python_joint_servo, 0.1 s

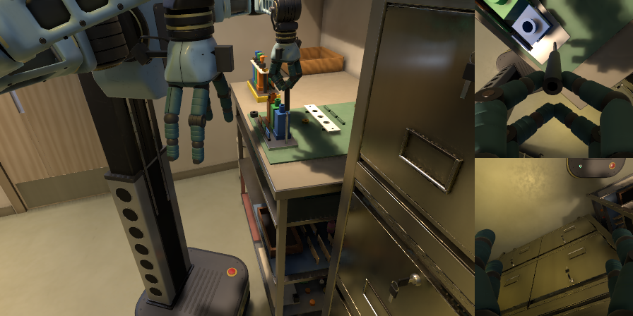R joints 96 95 -73 136 -73 106 134, 303 -329 1209, 0 0 -100, 0 100 0, 112, tips 19 -66 131, 19 66 131, -19 66 131, -19 -66 131. L joints 92 71 -93 136 -91 89 44, 343 225 1103, 0 1 -100, 94 -35 0, 10, tips 18 12 130, 19 -14 131, -19 -5 128, -19 5 128. Torso joints 840. Base. Camera 477 -694 1402, -27 81 -52, 96 28 -6
right.servo_j([1.679, 1.650, -1.271, 2.381, -1.274, 1.854, 2.344])
right.gripper.move(0.112)
right.move_thumb(0.019, -0.066, 0.131)
right.move_index(0.019, 0.066, 0.131)
right.move_middle(-0.019, 0.066, 0.131)
right.move_ring(-0.019, -0.066, 0.131)
left.servo_j([1.601, 1.245, -1.622, 2.372, -1.583, 1.553, 0.772])
left.gripper.move(0.010)
left.move_thumb(0.018, 0.012, 0.130)
left.move_index(0.019, -0.014, 0.131)
left.move_middle(-0.019, -0.005, 0.128)
left.move_ring(-0.019, 0.005, 0.128)
torso.move(0.840)
base.move(0.000, 0.000, 0.000)

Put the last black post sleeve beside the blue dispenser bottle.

left.servo_j([1.601, 1.242, -1.621, 2.361, -1.575, 1.554, 0.764])
left.gripper.move(0.000)
left.move_thumb(0.018, -0.008, 0.121)
left.move_index(0.018, 0.018, 0.112)
left.move_middle(-0.019, 0.016, 0.114)
left.move_ring(-0.019, -0.015, 0.115)
